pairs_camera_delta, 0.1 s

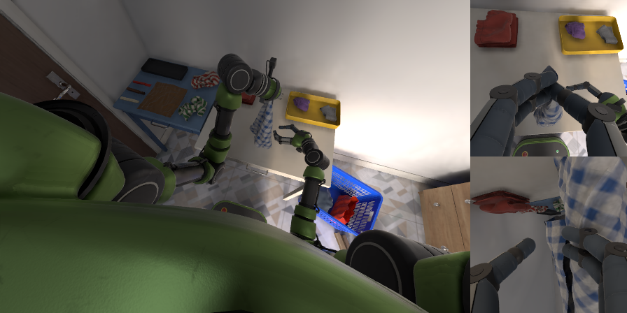R 218 -128 781, -71 -42 57, -65 70 -30, 29, tips 0 -24 146, 12 23 147, -12 23 147. L 131 -232 587, 31 -22 93, 91 36 -22, 0, tips 0 4 144, 12 0 146, -12 -3 147. Base. Camera 1610, 0 -39 -92

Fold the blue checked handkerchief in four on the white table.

R: position x=-12 y=-5 z=+3 rotation rx=+0.8 ry=-0.2 rz=+1.3 grip=+1 thumb thumb_x=+0 thumb_y=+0 thumb_z=+0 index index_x=+0 index_y=+0 index_z=+0 middle middle_x=+0 middle_y=+0 middle_z=+0 | L: position x=+0 y=+0 z=+0 rotation rx=-0.1 ry=+0.0 rz=+0.1 grip=+1 thumb thumb_x=+0 thumb_y=-28 thumb_z=-19 index index_x=+0 index_y=+24 index_z=-15 middle middle_x=+0 middle_y=+24 middle_z=-15
